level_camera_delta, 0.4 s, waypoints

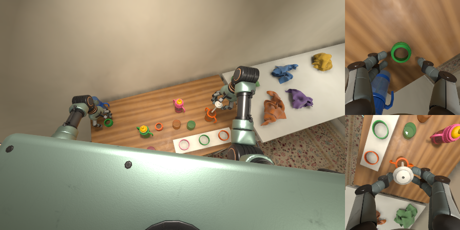R 261 643 365, -12 99 1, -68 -9 73, 36, tips 0 -27 145, 12 27 146, -12 27 146. L -449 815 339, 0 100 -1, -47 -1 -88, 65, tips 0 42 146, 12 -41 147, -12 -41 147. Base. Camera 874, 0 91 42, 100 0 0

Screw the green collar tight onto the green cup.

R512509511500500500485t500513497i500490498m500491498 L503503501500423501501t500500500i500500500m500500500 B500500500
